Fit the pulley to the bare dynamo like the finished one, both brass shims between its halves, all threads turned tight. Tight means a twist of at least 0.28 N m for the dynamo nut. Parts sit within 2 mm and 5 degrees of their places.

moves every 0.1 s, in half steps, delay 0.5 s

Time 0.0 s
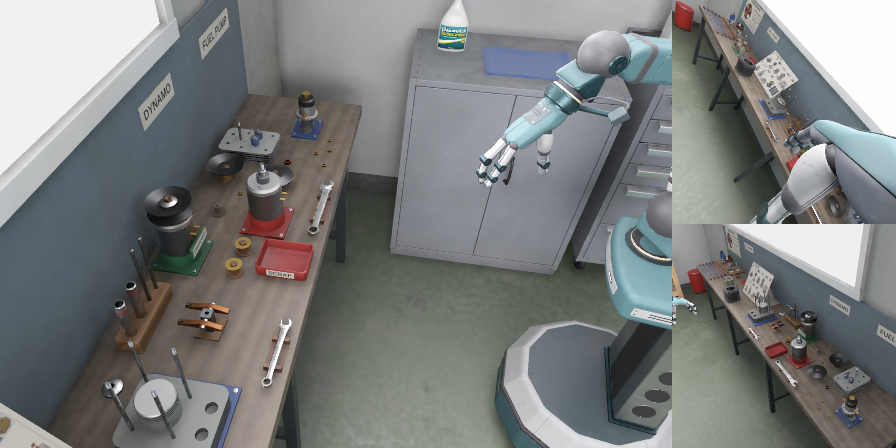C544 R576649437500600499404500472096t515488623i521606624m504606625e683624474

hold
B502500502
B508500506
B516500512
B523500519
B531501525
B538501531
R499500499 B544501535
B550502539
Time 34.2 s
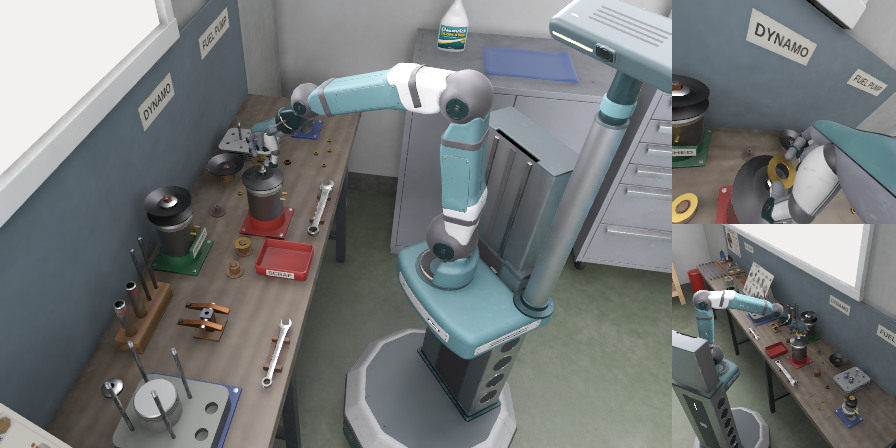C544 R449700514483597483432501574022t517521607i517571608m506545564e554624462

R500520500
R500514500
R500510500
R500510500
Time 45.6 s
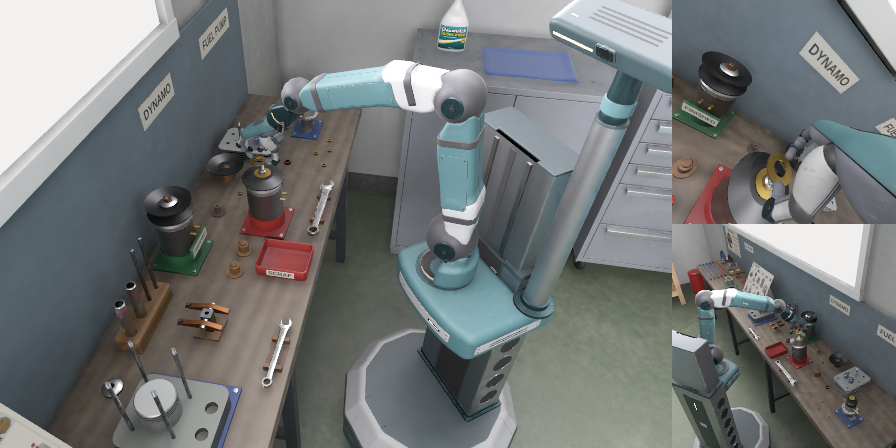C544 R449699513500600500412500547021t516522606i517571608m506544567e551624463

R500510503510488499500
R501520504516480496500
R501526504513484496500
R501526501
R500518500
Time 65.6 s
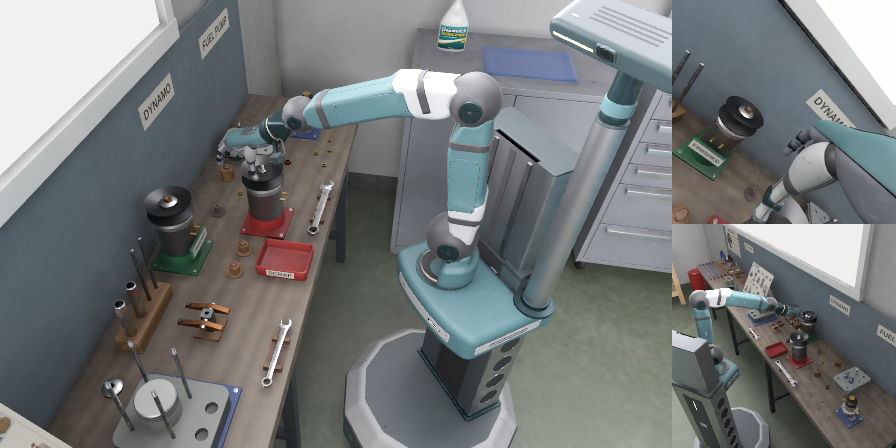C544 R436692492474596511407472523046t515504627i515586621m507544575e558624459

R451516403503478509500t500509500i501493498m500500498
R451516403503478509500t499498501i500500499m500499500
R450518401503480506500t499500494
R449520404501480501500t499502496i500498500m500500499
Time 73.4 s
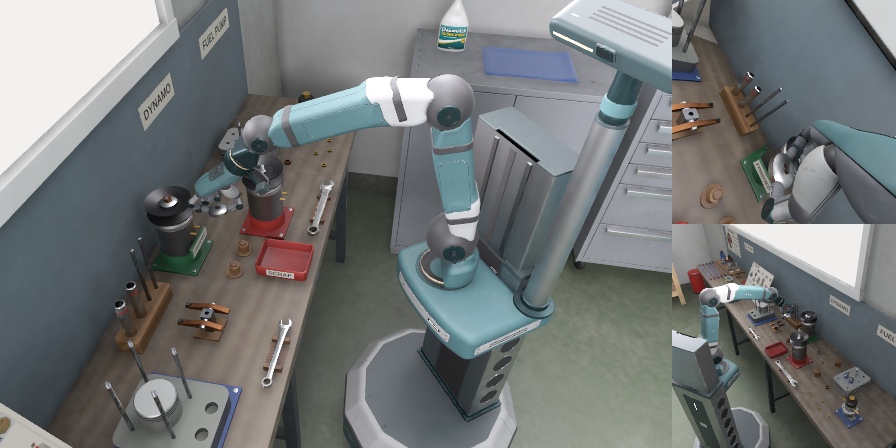C544 R431698472498599516400500490023t517521607i517572607m506545562e546625460

R534502598500524500500
R537506581500520500500
R536510560500516500500
R536510532500510500500
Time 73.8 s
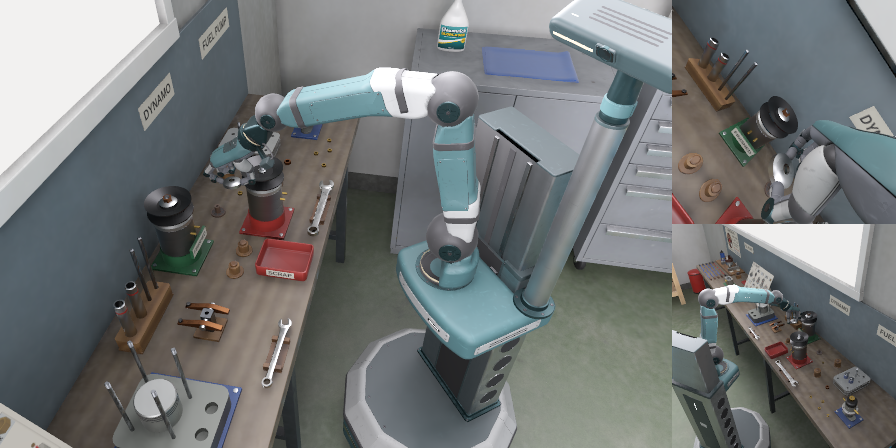C544 R436697494501599515400500510023t517521607i517572607m506545562e547625462

R532508511
R518504502500502500500
hold
hold
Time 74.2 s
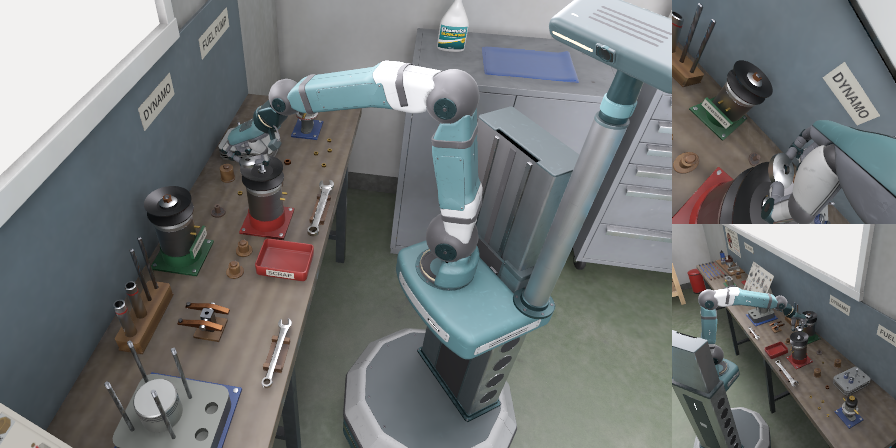C544 R444698512504599513403500526023t517521607i517572607m506545562e549625464

R501500501
R501500501501498499500
R500502500506492497500
R500506500509486495500
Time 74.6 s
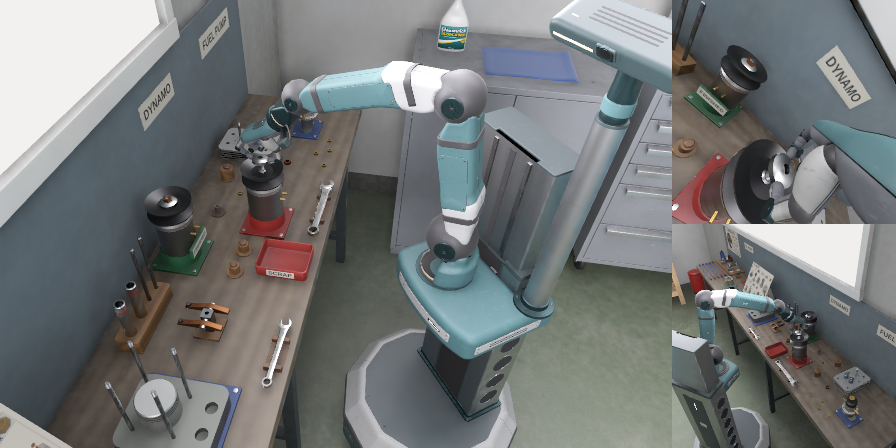C544 R449699514504599513404500529023t517521607i517572607m506545562e552624463

R500508500511482495500
R500508500511482495500
R500510500
R500512500
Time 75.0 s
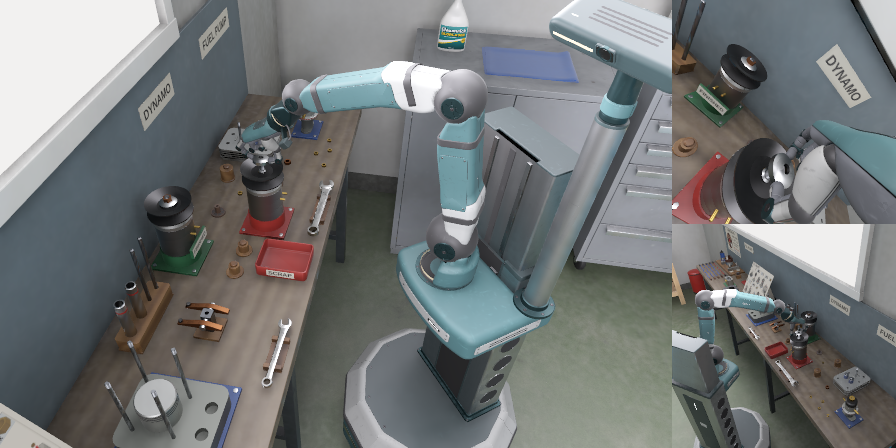C544 R449699514504599514404500528023t517521607i517572607m506545562e551624463

R500512500
R500510500
R500508500
R500508500
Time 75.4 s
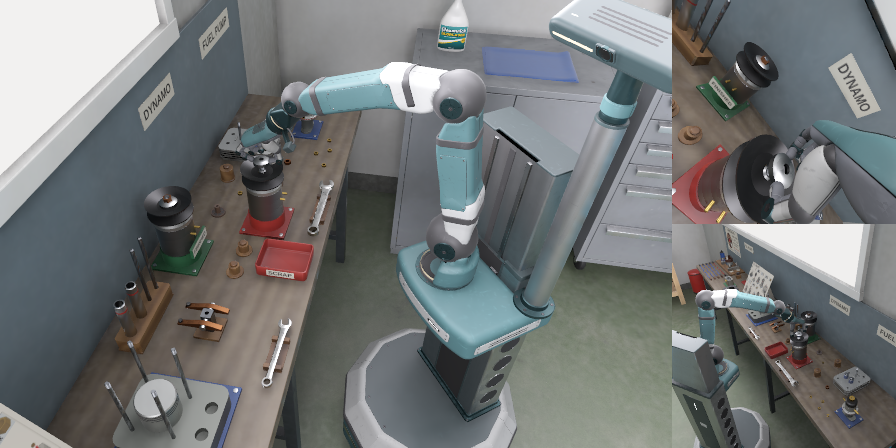C544 R449701515506597522401502516023t517521607i517572607m506545562e551624463

hold
hold
hold
Rt500504499i501496499
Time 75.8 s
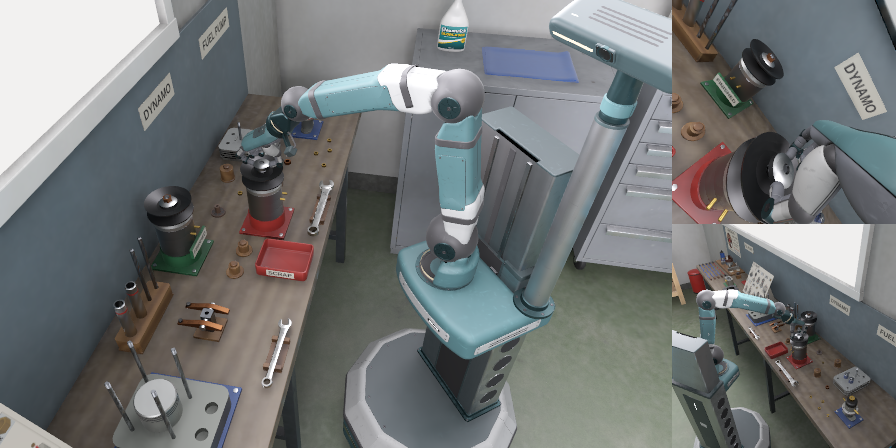C544 R449704515506597523401502516023t517521607i517572607m506545562e550624463

Rt500501500i500499500
Rt500498500i500502500
Rt499496500i499504500
hold
Rm500499505
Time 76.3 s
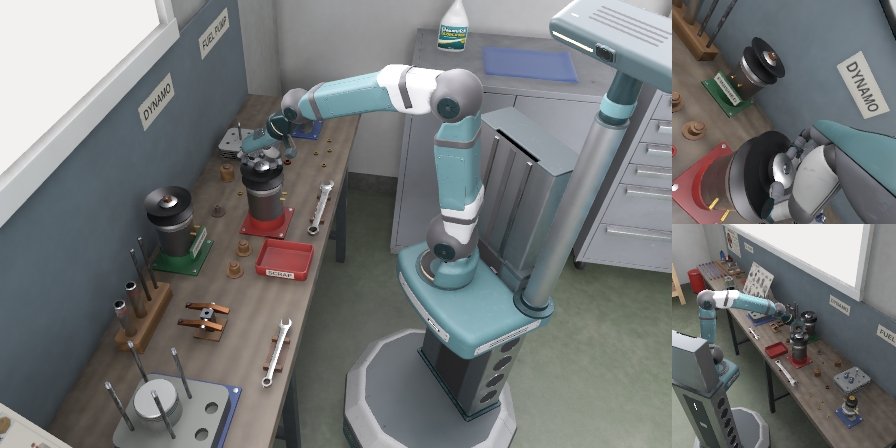C544 R449705515506597522401503516023t517521607i517572607m506545562e550624464

Rt500499500m500498507
Ri500501500m500499508
Rm500500506
Rm500500505
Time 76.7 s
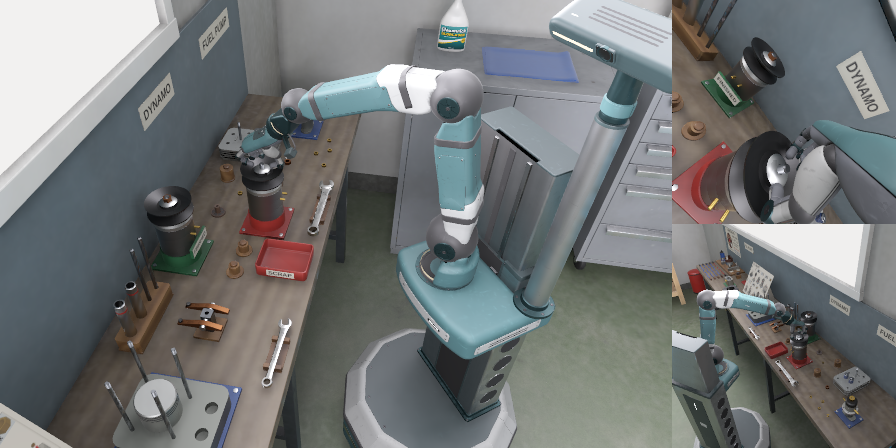C544 R449704515506597522401502516028t516518607i516575607m506545562e550624464

hold
hold
R500486500
R500472503500502503500
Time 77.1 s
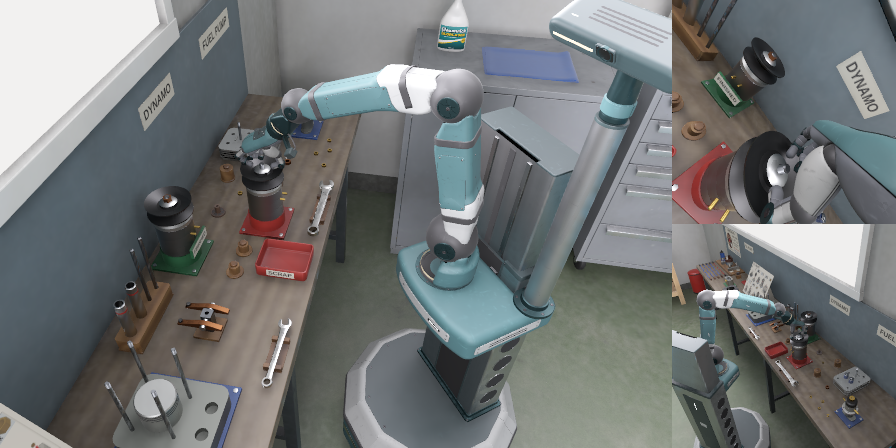C544 R449704515506597522401502516028t516517607i516577607m506544571e550624464

R504468513498508507500
R505474526497516511500t501506499i501495500
R506484538497522517500
R508492548498524521500i500495500
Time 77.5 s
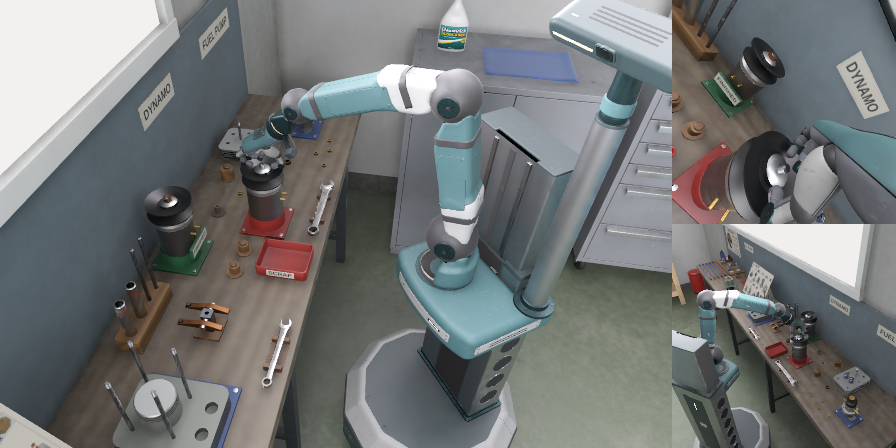C544 R449703515506597522401502516028t516517607i516577607m506544574e550624463

R510500554500524523500t500502500i500497500
R512508558501524524500
R513512560502524526500t499497500
R513516562504524527500t500501499i501496499m500500499
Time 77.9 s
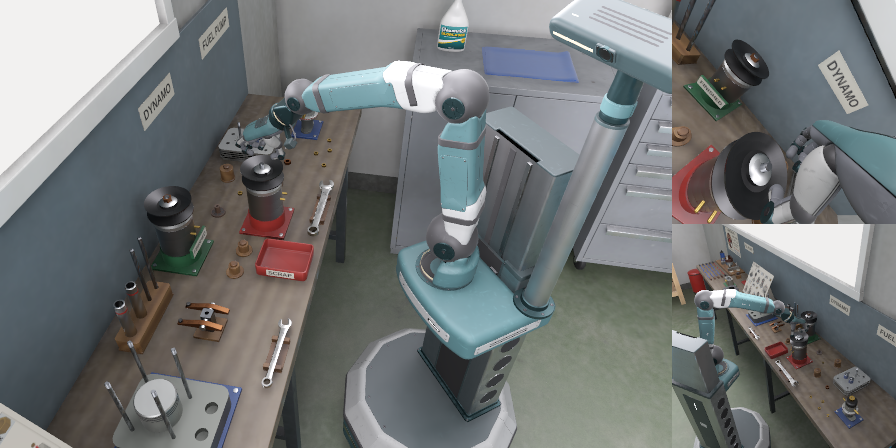C544 R450698519500598520404494527023t517521606i517573608m506544574e553624463

R514524570504524527500t500499500i500499500m500500501
R514530575504524527500t500503499i500498499m500500499
R515538582502524523500t500501501i499502501m500500501
R515544591498524518500
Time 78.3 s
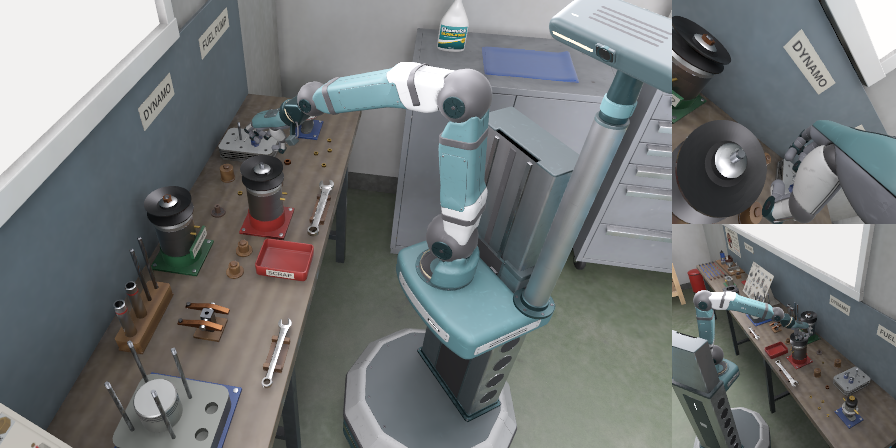C544 R451699531486597522413478544020t516522606i517570607m506544574e553624463

R514552592493524513500
R512556591486524505500i500501500
R513558582477522500500
R511560575473522495500
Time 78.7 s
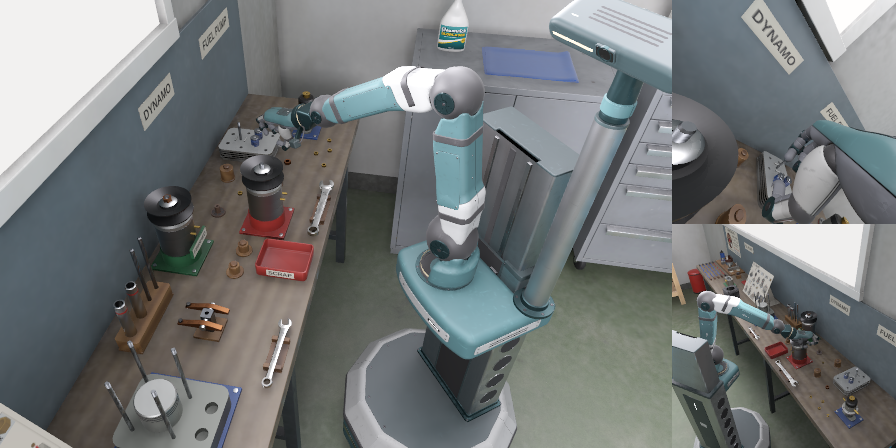C544 R453705547472592527429461558017t516524606i517569607m506544574e549625468

R509558564472520494500
R509556553472520494500
R508554543473520495500
R505554534475518497500
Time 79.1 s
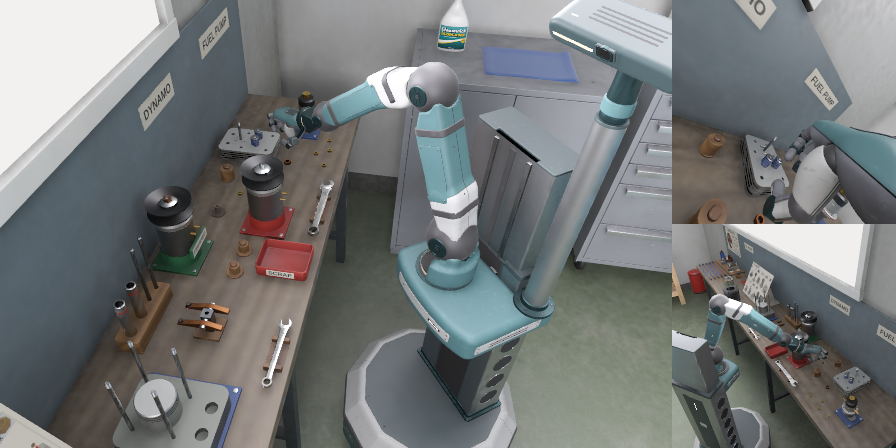C544 R455717566472593522442465574018t516524607i517570608m506544575e539630481

R505552526477518500500
R504546518482516501500
R504536510487512501500
R501528504493508501500
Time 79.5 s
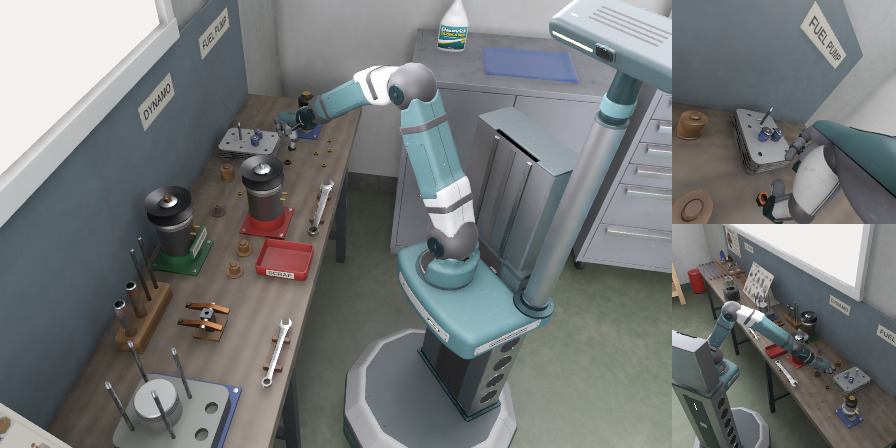C544 R457730577478597505454485587018t516524607i517571608m506544575e532637493

R501516501496504501500
hold
hold
hold
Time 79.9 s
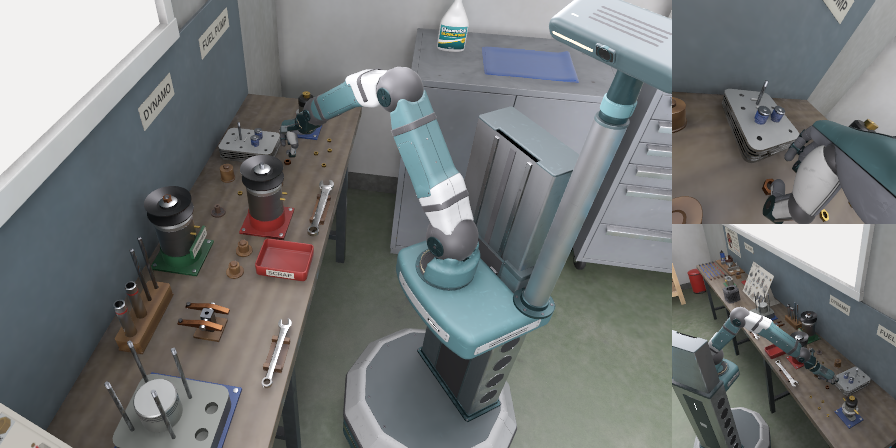C544 R458740581478597493464498593018t516524607i517571608m506544575e528642500

R500514500
R501530501
R501536501
R500532500
R500528500500500500500
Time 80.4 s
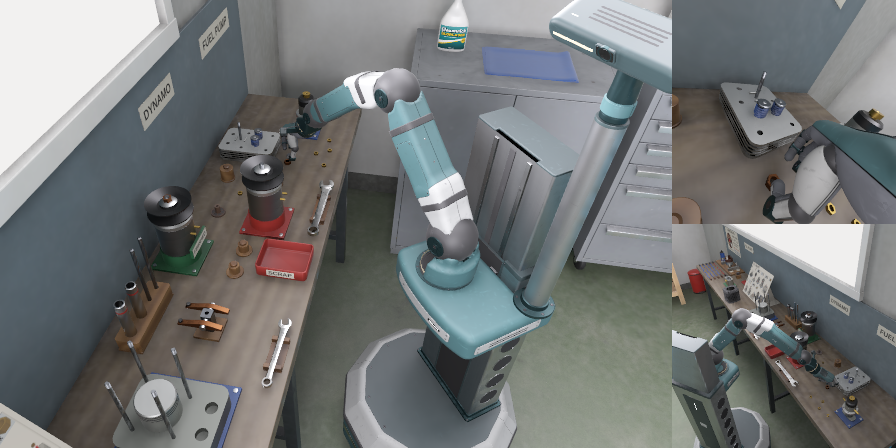C544 R458742581477597492466500594018t516524607i517571608m506544575e528643501

R500520500
hold
R501504499
Rt501505500i501495500
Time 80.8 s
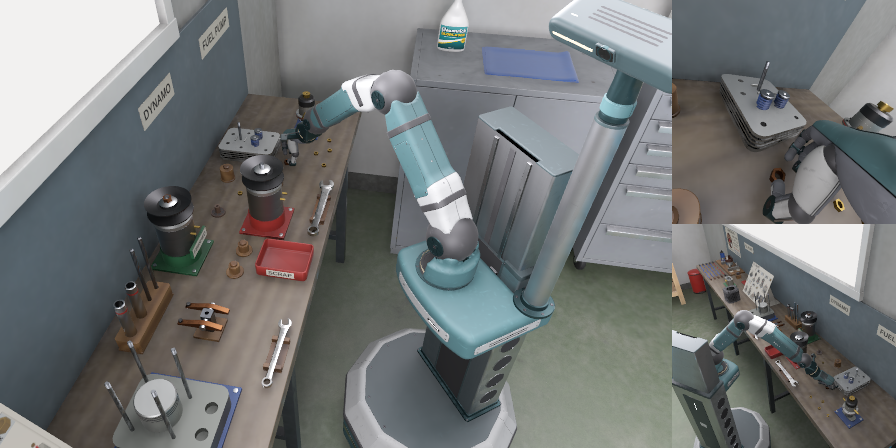C544 R458749581477597492466500594018t516524607i517571608m506544575e526646504

hold
Ri501495500
Ri500495500
Ri500495500
Rt500502500i500495500
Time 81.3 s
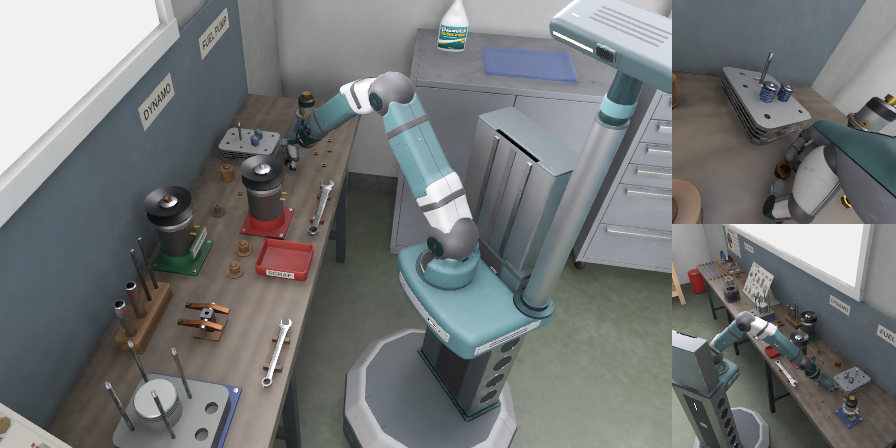C544 R458751581477597492466500594018t517524606i517570608m506544575e525647504

Ri500497500
Rt500501500i501499499m500500499
Rt500503499i501497498m500500497
Rt500504498i501495497
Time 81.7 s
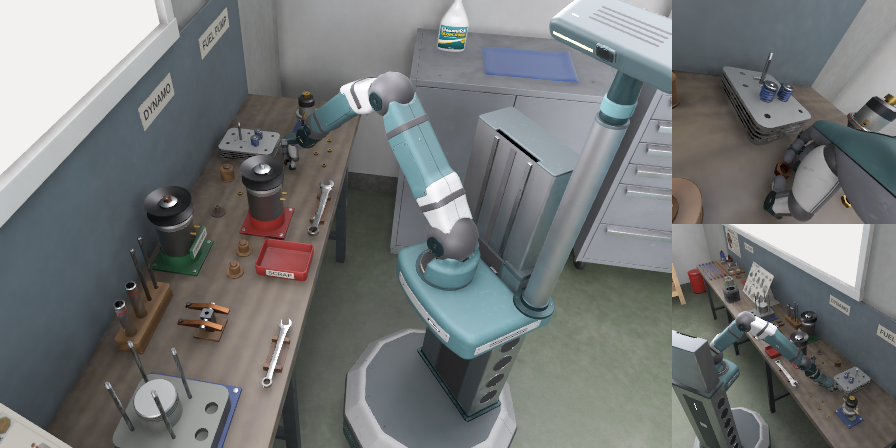C544 R458751581477597492466500594010t518528606i518564608m506544575e525647504

Rm500500497
Rt500504499i501493498m500500497
Rm500500497
Rm500500497
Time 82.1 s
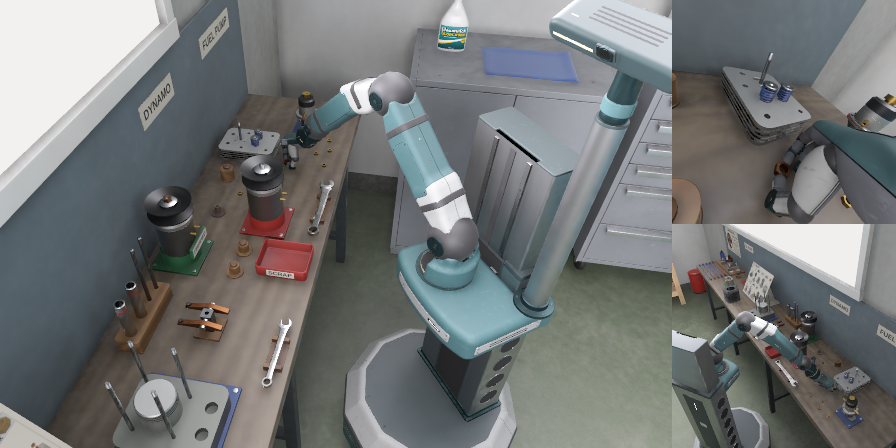C544 R458751581477597492466500594008t518529606i518562608m506544574e525647504

Rm500500497
R500500500
R500488500m500500497
R499472499i500495497m500500497
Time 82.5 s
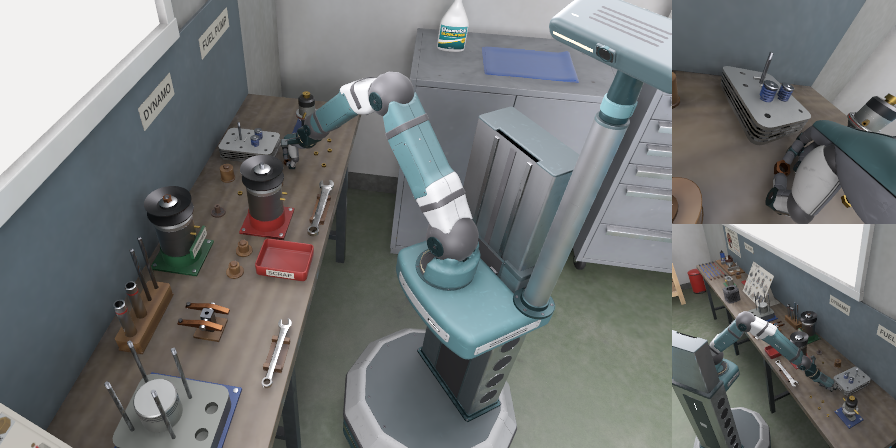C544 R458751581477597492466500594006t518531606i518561608m506544570e525647504

R499454493t500501498i500496498
R497440489500498500500t500501499i500497499m500501500
R496428476500496500500
R494420462500494500500m500500502
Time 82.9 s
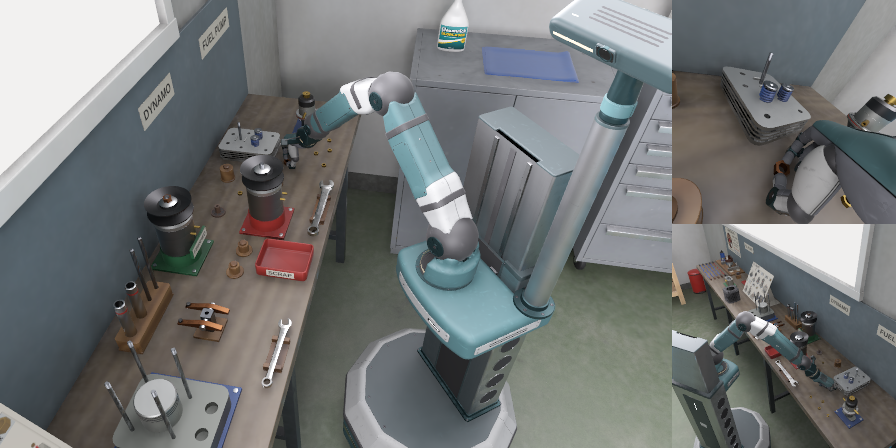C544 R458751581477597492466500594006t518531607i518561608m506544567e526646504

R494418448500492500500
R491420439500492500500
R490426432499490499500i501496498
R487432426499488499500t500502498i501495497
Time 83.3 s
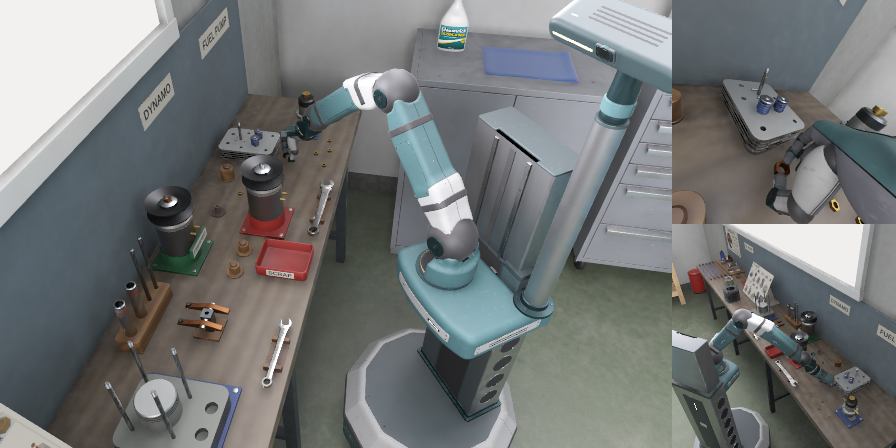C544 R458740579477597492465500594007t518531606i518561608m506544564e529641498

R486436422500488500500m500501498
R487440418500488500500t501503498i501494497
R486444413499486499500t500504498m500501498
R485450412499486499500m500500498
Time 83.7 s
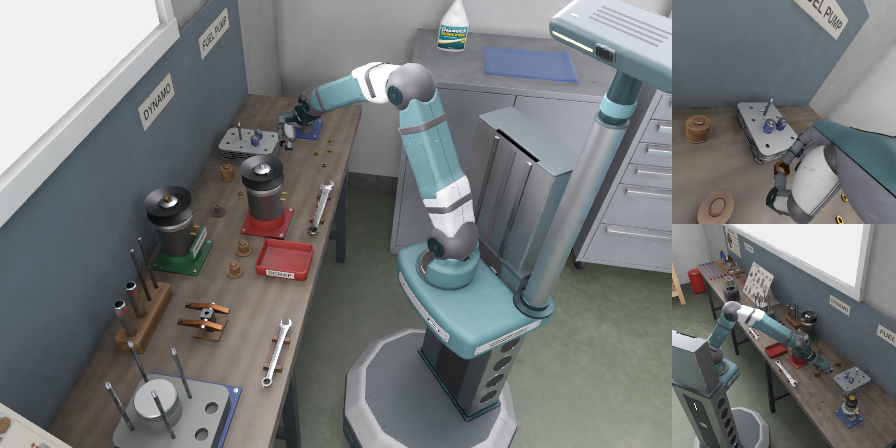C544 R456723568478597491460499592007t518531607i518561609m506544566e536632486

R483454411500484500500t500504498
R483458408500484500500
R483464408497484500500
R483472411499484499500
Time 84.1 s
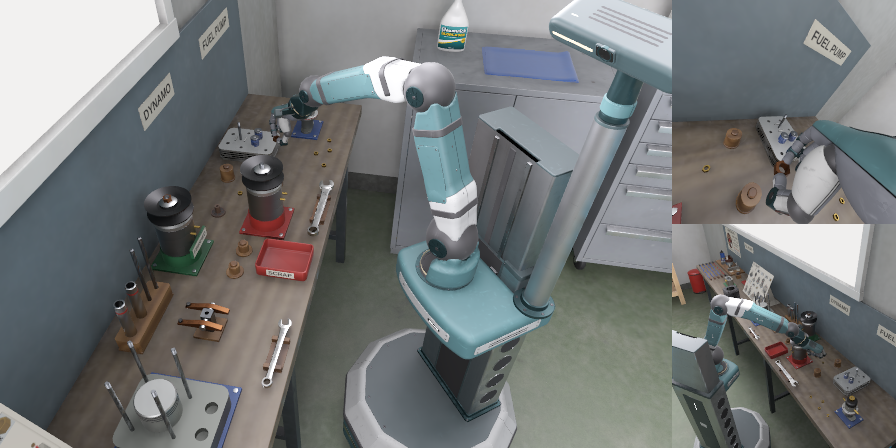C544 R454709550479597489452499588007t518531606i518561608m506545564e543627474

R487488421499484499500
R489500433500486500500
R490510455
R493518473499496501500t500502498i501495498
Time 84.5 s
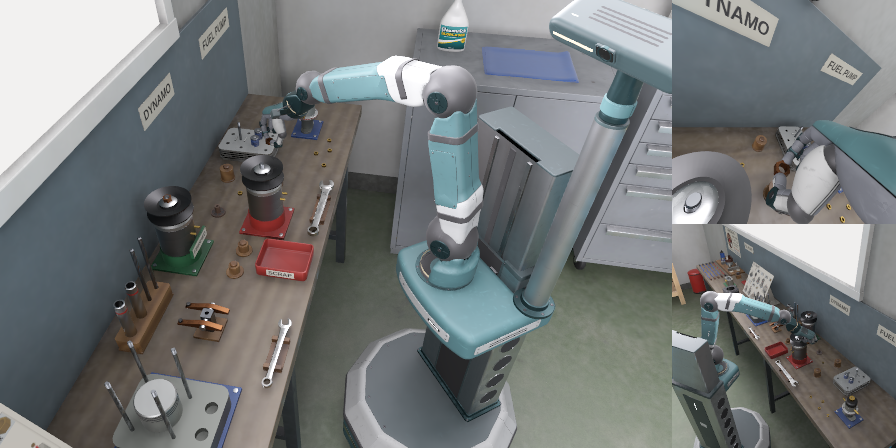C544 R451698529480597486440500580007t518531607i518561608m506545563e550624465

R496514487t500500499i500497499m500500501
Rm500500502
Rm500500503
Rt500501499
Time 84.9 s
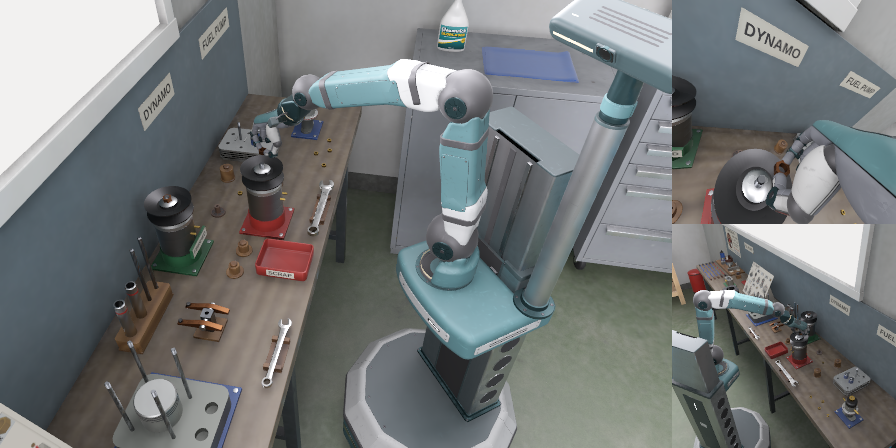C544 R449697516482597484433499574007t518531607i518561608m506545563e554624462

R500502500
R500506500497504503500
R503510500497508506500
R503512500
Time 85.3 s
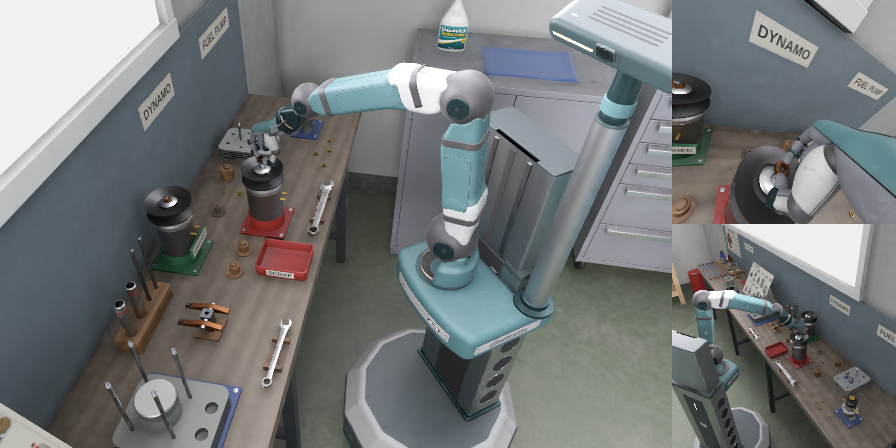C544 R449699514482597484432500574007t518530606i518561608m506545564e554624462

R501512501
R499508501504492496500
R499502501510484490500
R499498499512480489500
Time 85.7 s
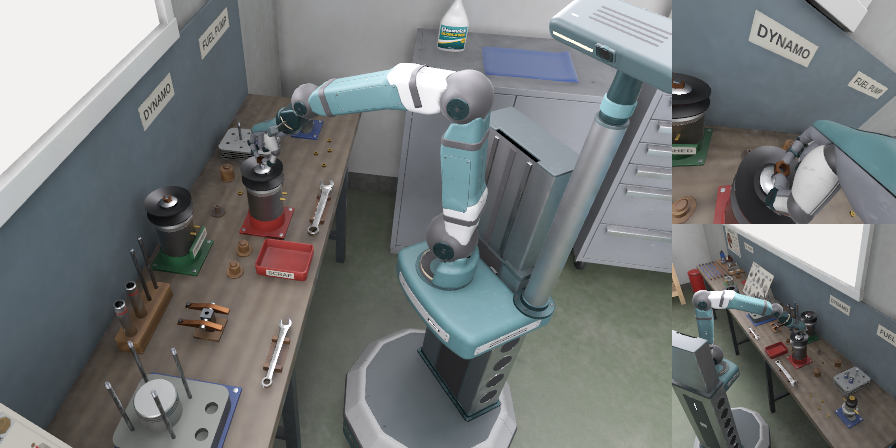C544 R449700514480597483434500575007t518530606i518561608m506545566e554624462

R499500499512480489500
R500500500513478490500
R499498501514478489500
R499498499514476489500
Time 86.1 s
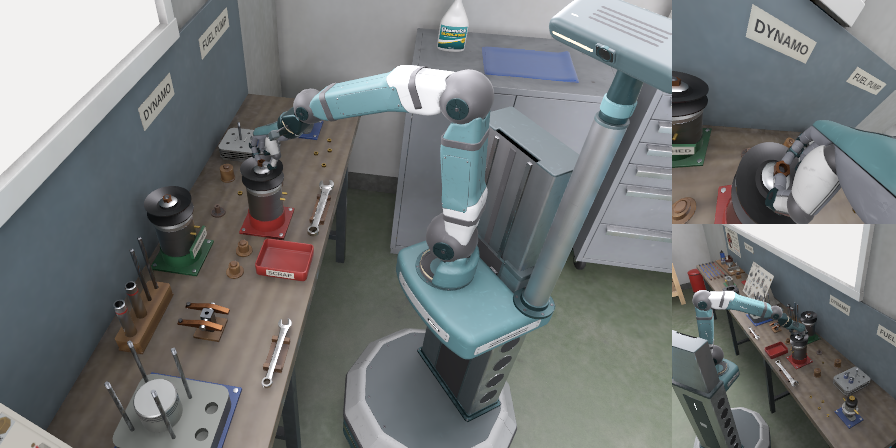C544 R449702514482597485432499573007t518530606i518561608m506545566e553624462

R499500499513478490500
R499500499514478492500
R499500499514476492500
R499500499516476493500
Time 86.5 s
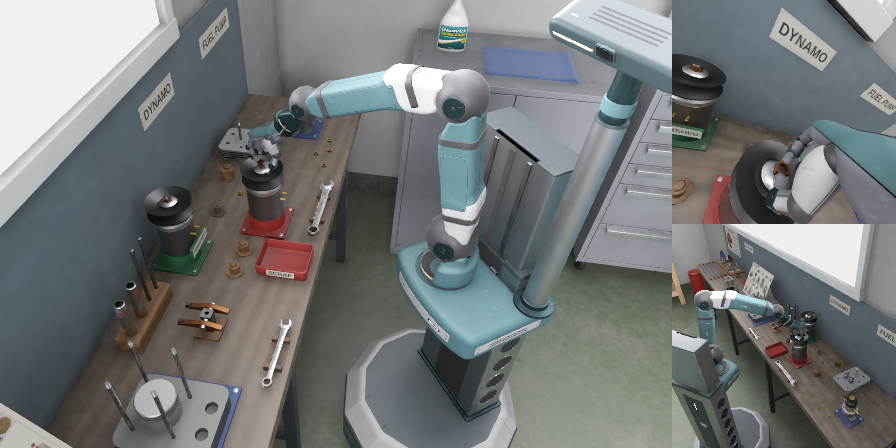C544 R449702514492599492421498561007t518530606i518561608m506545566e552624463

R499502499514480495500
R500504500509488497500
R500506500
R500504500
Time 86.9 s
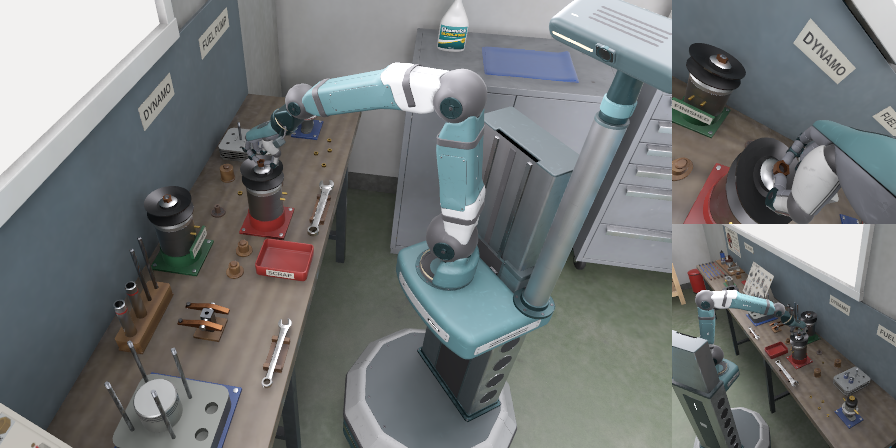C544 R449702514499600502411499546007t518530606i518561608m506545566e551624463

R500502500500500500500i501496498m500499501
Rt500502500m500499500
Rt500502499i501495498m500500499
Rt500502499i501496498
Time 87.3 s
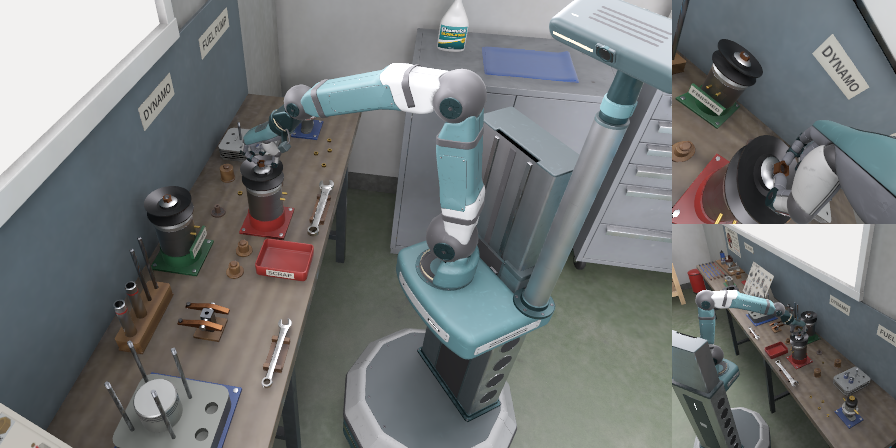C544 R449703515502599510406498534007t518531606i518561608m506545566e551624463

Rt500500499i500499499m500501500
Rt500498500i500501500m500500501
Rt499496500i499503500
Rt499496501i499504500
Rt500497500
R503500500t501500500i500503500m500499503
R513500502499504499500t500501500m500499505
R521500505496508499500m500500506
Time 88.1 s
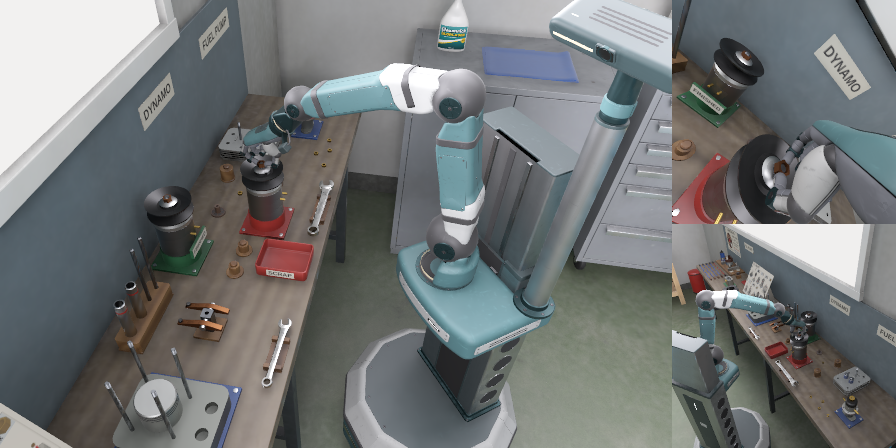C544 R449703515502599510406498534008t518530606i518562608m506545566e551624463

R510500513496508499500
R491500520496506499500
R477500514497504500500m500500501
R472500499499500501500m500500501
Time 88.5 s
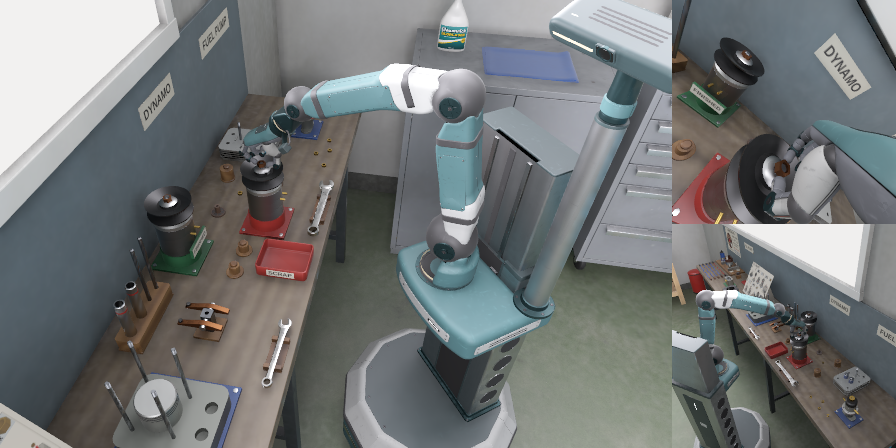C544 R450703515502599510407499535013t518527606i518566608m506543569e552624463

R476500484499498501500
R484500471499496501500m500500501
R494502467499496501500
R505502473499500501500t506503498
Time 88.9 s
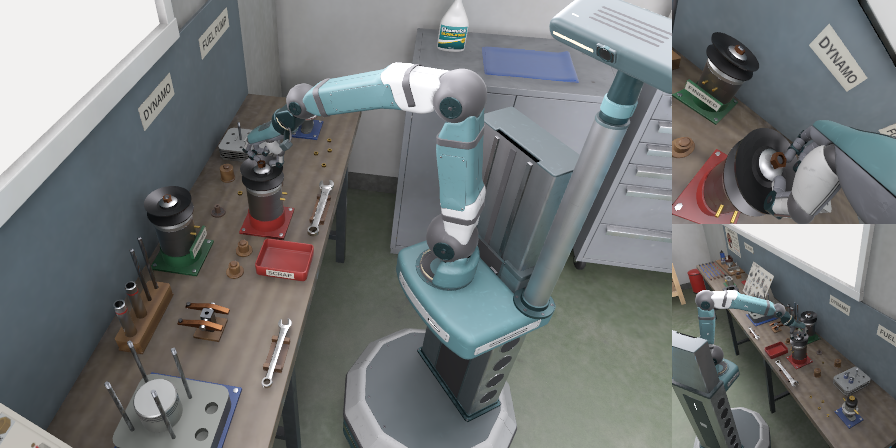C544 R450703517504600507408501540013t517527606i518567608m506544573e549625465

R520500489497504500500
R530498502497506500500t501501500
R527500516499508501500t499500500
R518502527499510501500
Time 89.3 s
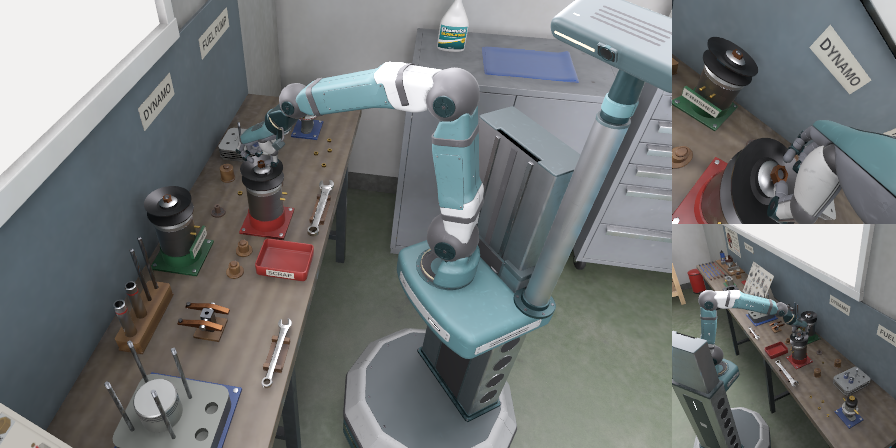C544 R447703513502600506407500538016t514525608i518567608m506544574e549625464

R506502533497510500500i499496499
R494500528497508500500i500495499
R480500517i500497499
R472500502499500501500i500499500
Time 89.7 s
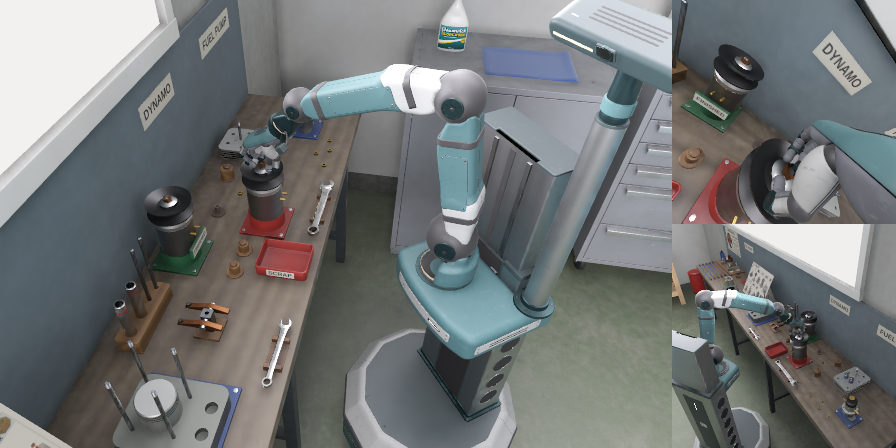C544 R451703512502600504409500541014t518528606i518570608m506544574e553624462

R475500485499498501500i500501500
R481500474499498501500i500501500
R492500469499498501500t505502499
R502502473499498501500
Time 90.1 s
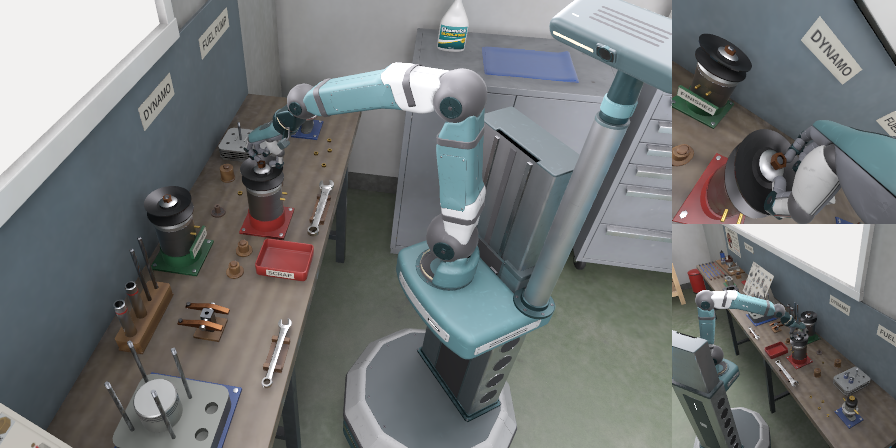C544 R450703517502600502411500546013t517527606i517566608m506544574e549624464

R519502488499502501500t504503498
R530498499500504500500t501500500
R527498513500506500500t499500500
R519502526499508499500
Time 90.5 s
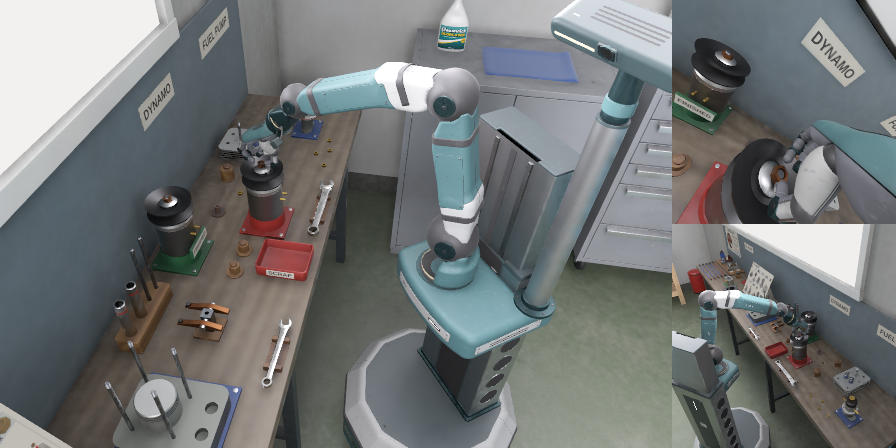C544 R447703513501600501411500545015t514525608i517567608m506544574e549625464

R509502533499506499500i500496499
R495500530500504500500i500495499
R480502517
R470502504500498500500i500499500
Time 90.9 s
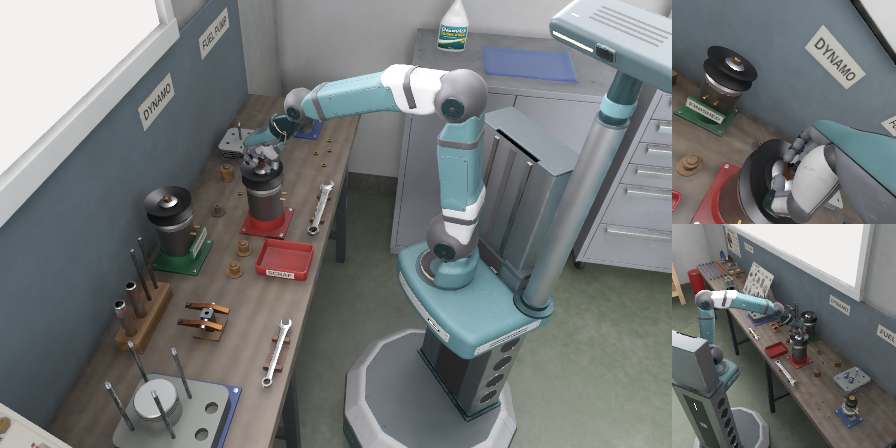C544 R450703511500600500411499546013t519528606i517569608m506544574e553624462

R473500487500494500500i500501500
R481500474500492500500t501501500
R491500467500492500500t505502499
R502502473t506503498
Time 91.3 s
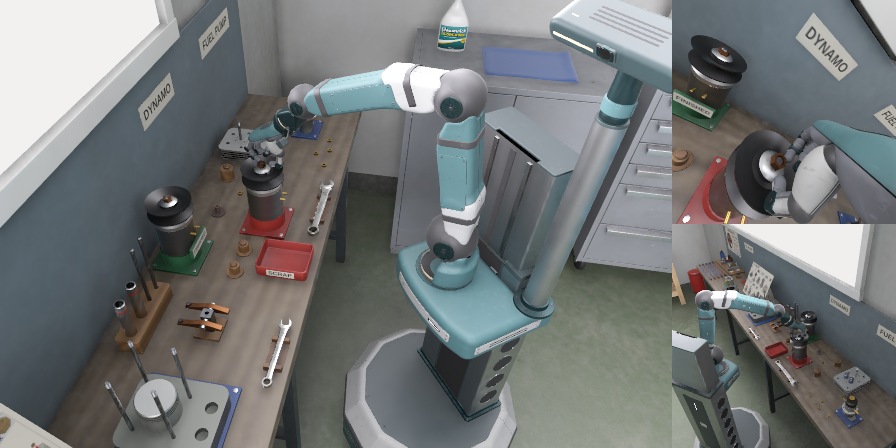C544 R450704517500600500413500550012t517528606i517566608m506544574e550624464

R520500489500500500500t503502499
R531498501500502500500t500501500
R527500513500506500500t499500500
R519502526500508500500
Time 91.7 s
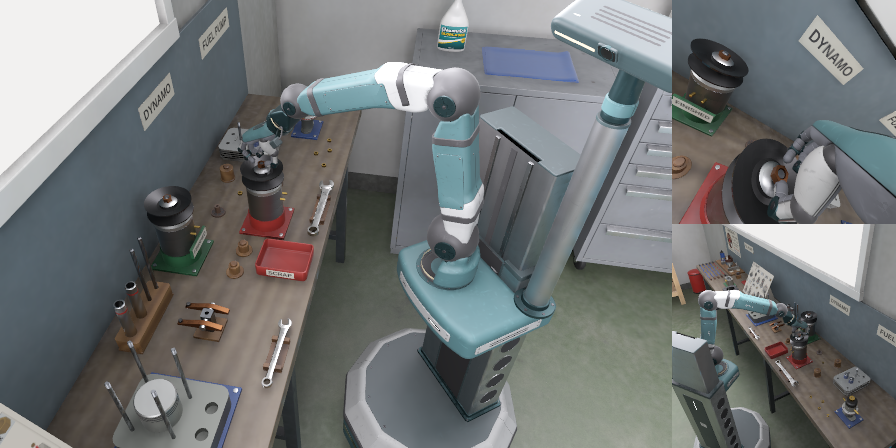C544 R447704513500600500411500546015t515525608i517567608m506544574e549625464

R509502533500508500500t499499500i500496499
R497500528i500495499
R493500518
Ri500499500
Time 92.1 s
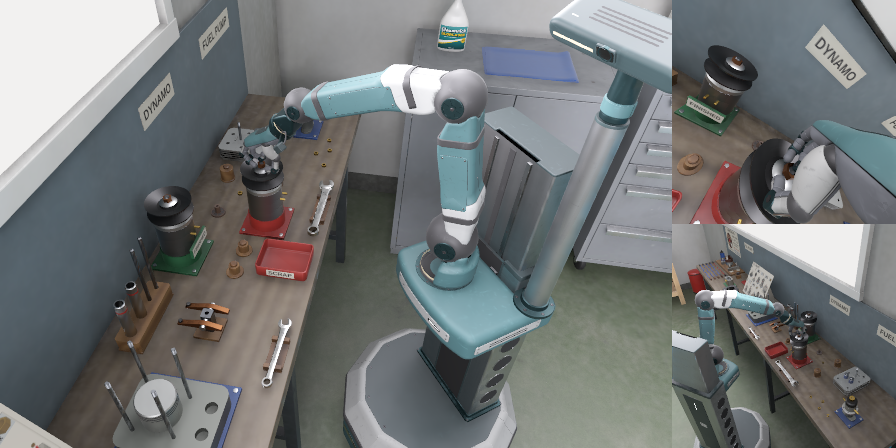C544 R450703511500600500411500546013t518528606i517569608m506544574e553624462

Ri500501500
hold
R497500500
R486500500
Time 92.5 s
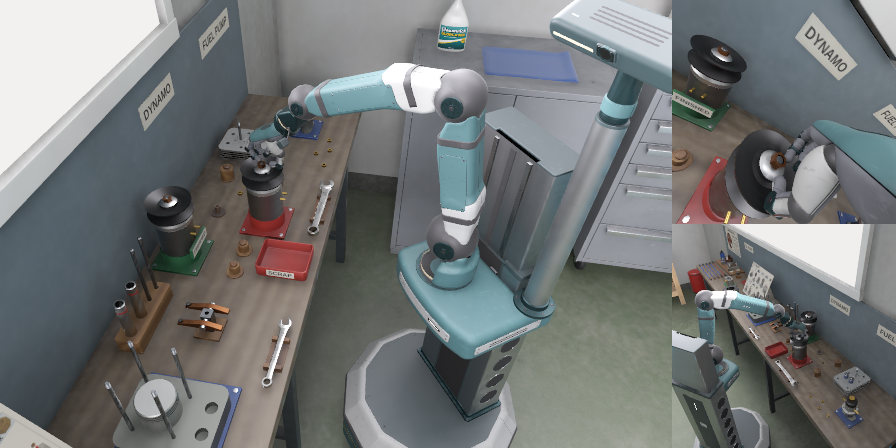C544 R451704517500600500413500550013t517527606i517566608m506544574e551624464

R475500497500496500500
R473500487499494499500
R478500474500494500500
R491500467500494500500t505502499
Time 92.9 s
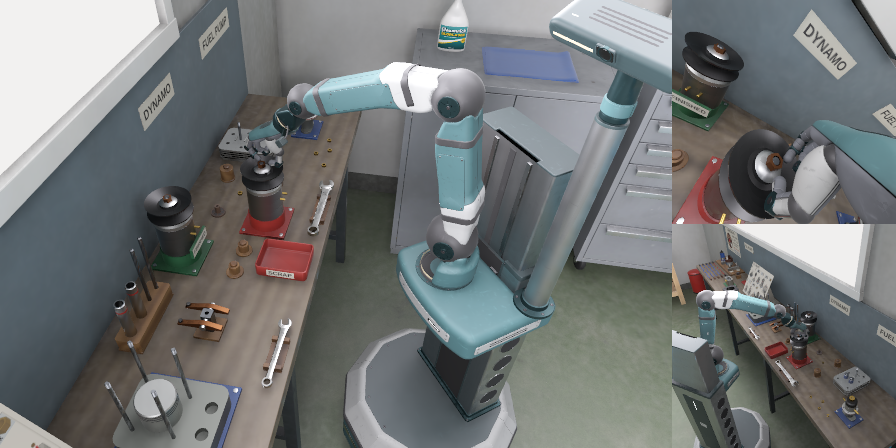C544 R451704517500600500413500550013t517527606i517567608m506544574e550624464

R502500470500496500500
R519502488t504503498
R531500501500502500500t500501500
R528500515500506500500t499500500
